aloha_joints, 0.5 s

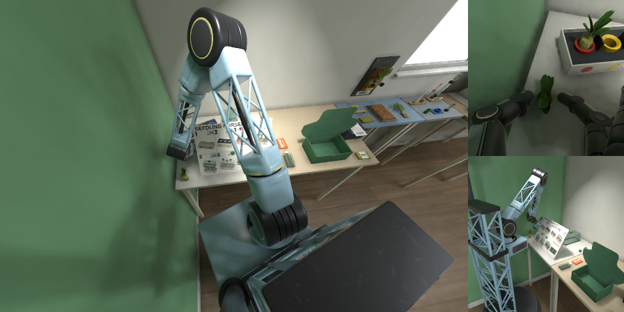R joints 4 44 32 129 53 -46 55, 681 170 52, 64 -10 -76, -15 -99 0, 39, tips 0 -32 176, 30 124 157, 0 31 178, -30 125 157. Torso joints 503. Base. Camera 4 171 843, 51 -26 -82, -46 -89 0
[0.073, 0.776, 0.565, 2.251, 0.922, -0.811, 0.953, 0.26, 0.000, -0.032, 0.176, 0.030, 0.124, 0.157, 0.000, 0.031, 0.178, -0.030, 0.125, 0.157, 0.503, 0.000, 0.000, 0.000]

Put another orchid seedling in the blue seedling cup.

[0.074, 0.775, 0.565, 2.252, 0.921, -0.810, 0.954, 0.15, 0.000, -0.024, 0.176, 0.030, 0.125, 0.157, 0.000, 0.023, 0.178, -0.030, 0.125, 0.157, 0.503, 0.000, 0.000, 0.000]
